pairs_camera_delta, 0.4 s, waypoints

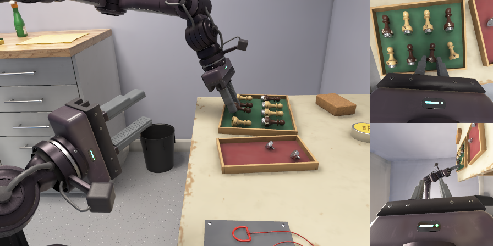R -69 -19 447, 60 -50 62, 15 83 53, 38. L 134 -48 815, 44 85 29, -37 47 -80, 26. Camera 350, -5 -90 -43

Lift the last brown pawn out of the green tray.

R: position x=-1 y=+0 z=+0 | L: position x=-32 y=-19 z=-67 rotation rx=-1.1 ry=+18.3 rz=+9.1 grip=-26
